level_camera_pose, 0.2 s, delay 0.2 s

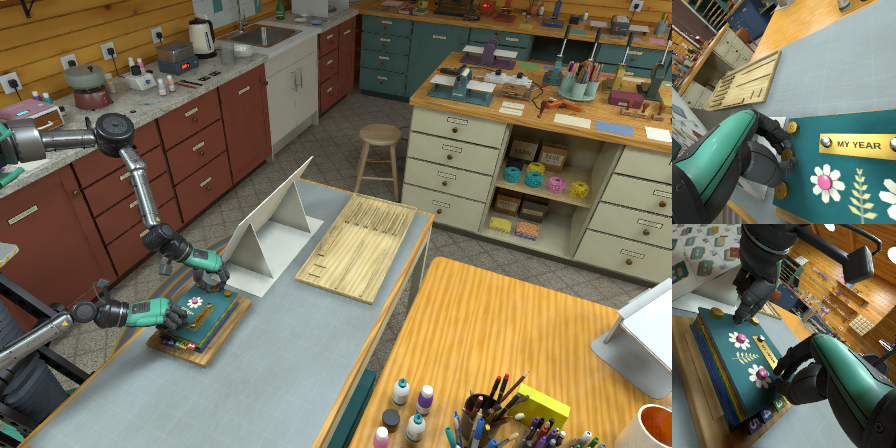R -398 896 723, 41 90 12, 85 -43 29, 2, tips 15 39 124, 23 56 126, 6 56 126, -10 40 66, -21 39 60. L -337 900 861, 1 100 1, -98 2 -22, 12, tips 19 -32 123, 23 -59 124, 5 -59 125, -10 -41 57, -22 -41 52. Base. Camera 977, 1 61 79, 100 -1 0
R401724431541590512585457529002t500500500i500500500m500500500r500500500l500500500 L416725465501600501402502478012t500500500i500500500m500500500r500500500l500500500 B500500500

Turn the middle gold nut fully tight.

R400726431540591512586458529020t499482503i500499500m500499500 L416725466502600501403502475010i500499500m500499500l500500501
